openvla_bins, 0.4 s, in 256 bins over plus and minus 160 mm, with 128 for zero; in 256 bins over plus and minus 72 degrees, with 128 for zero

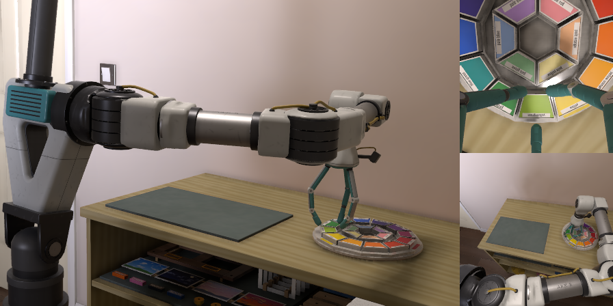R 268 173 1484, -4 98 20, -54 14 -83, 44, tips 0 -20 199, 19 10 198, -38 22 200. Base. Camera 494, 4 -98 -19

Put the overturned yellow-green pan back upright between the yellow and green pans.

160 71 115 128 128 128 69 128 127 128 128 128 129 127 129 128 128 128 128
